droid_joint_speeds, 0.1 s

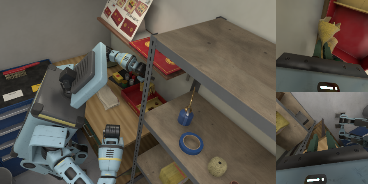R joints 105 51 -61 137 -84 109 -10, 352 -210 151, 0 -1 -100, -100 -8 0, 26. L joints 131 53 -101 92 -114 86 -17, 624 413 159, 35 38 -86, -74 -44 -50, 8. Torso joints 373. Base. Camera 354 -795 1182, 12 72 -68, 99 -9 9

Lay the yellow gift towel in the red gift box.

[0.00, 0.00, 0.00, 0.00, 0.00, 0.00, 0.00, 0.76, -0.15, 0.15, 0.00, 0.30, 0.02, -0.08, 0.16, 0.96, 0.000, 0.000, 0.000, 0.00]
